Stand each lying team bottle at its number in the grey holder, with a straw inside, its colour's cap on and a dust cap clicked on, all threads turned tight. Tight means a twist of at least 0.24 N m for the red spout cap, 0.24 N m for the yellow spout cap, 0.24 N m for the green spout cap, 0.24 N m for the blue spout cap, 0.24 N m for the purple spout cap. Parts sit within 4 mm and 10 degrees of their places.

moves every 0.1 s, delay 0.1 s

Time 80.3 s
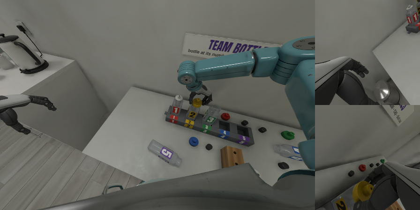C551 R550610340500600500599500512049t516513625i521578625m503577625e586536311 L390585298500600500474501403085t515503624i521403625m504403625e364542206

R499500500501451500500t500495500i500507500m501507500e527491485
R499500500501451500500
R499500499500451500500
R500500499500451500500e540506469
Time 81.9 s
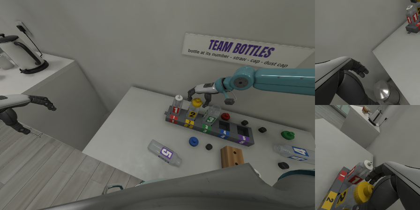C551 R550610340500600500414500551063t516508625i521586625m504586625e620536283 L390584298500600501474501403085t515503624i521403625m504403625e364542206

R500500499500465500500
R500500499500461500500
R499500500500462500500
R499500500500467501500
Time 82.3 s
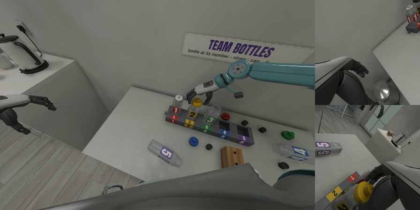C551 R550610339500600500400500508063t516508625i521586625m504586625e616538288 L390584298500600501474501403085t515503624i521403625m504403625e364542206

R500500500500480501500
hold
hold
hold
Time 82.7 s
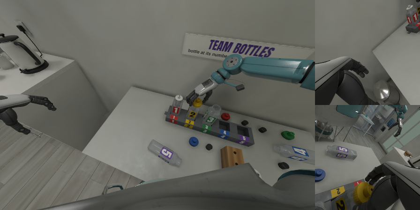C551 R550610339499600500403499477063t516508625i521586625m504586625e612540294 L390584298500600500474501403085t515503624i521403625m504403625e364542206

R500500501501501499500t500502500i500497500m500497500
Rt500504500i500495500m500495500
R501500500500501499500i500495500m500495500
Rt499504500i500495500m500495500
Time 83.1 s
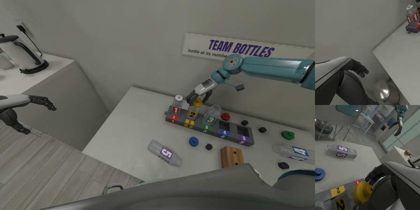C551 R550610340500600501402500478059t516510625i521584625m504583625e612540293 L390584298500600501474501403085t515503624i521403625m504403625e364542206

Rt499504500i500495500m500495500
Rt500504500i500495500m500495500
Rt500504500i500495500m500495500
R500500500500502500500t500499500i500495500m499500500
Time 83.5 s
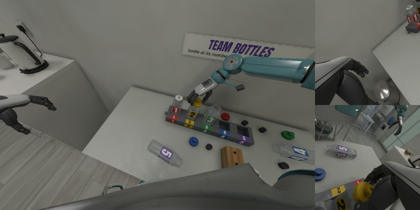C551 R550610340501600500402501478048t515514625i521577625m504577625e612540293 L390584298500600501474501403085t515503624i521403625m504403625e364542206

R500501501500512500500t500501500i500499500m500499500
R500501501500525500500t501511498i500495499m500497499
R500501500500535500500t502522496i499489498m500493498e517493479
R500501500501540500500t502527494i499485497m500491498
